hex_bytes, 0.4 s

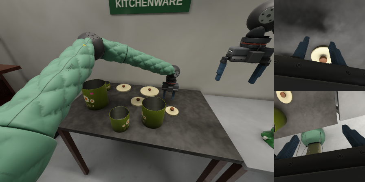R 400 179 389, 0 100 0, 97 0 -23, 110. L 236 455 653, 0 100 0, 97 0 -23, 50. Base. Camera 521, 0 52 86, 100 1 0

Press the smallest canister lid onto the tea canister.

8067FF8038008008000006AE88D7CC8008008008AB800800800
